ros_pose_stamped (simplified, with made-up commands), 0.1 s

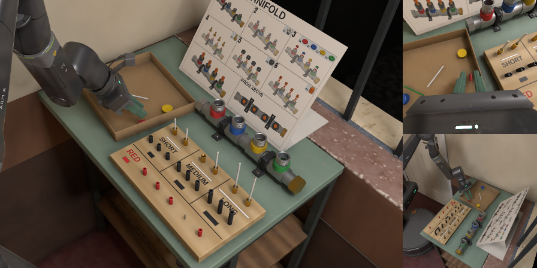R 638 56 52, 46 -40 -79, -64 -77 1, 19. Base. Camera -67 -443 855, 63 29 -72, 47 -88 7
pose: {position: {x: 0.6377, y: 0.0558, z: 0.0516}, orientation: {x: 0.891, y: -0.321, z: 0.301, w: 0.115}}
gripper: {position: 0.0190}
base: {forward: 0.0000, left: 0.0000, turn_left: 0.000}

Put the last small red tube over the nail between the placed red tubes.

pose: {position: {x: 0.6374, y: 0.0565, z: 0.0485}, orientation: {x: 0.881, y: -0.328, z: 0.320, w: 0.121}}
base: {forward: 0.0000, left: -0.0001, turn_left: 0.000}
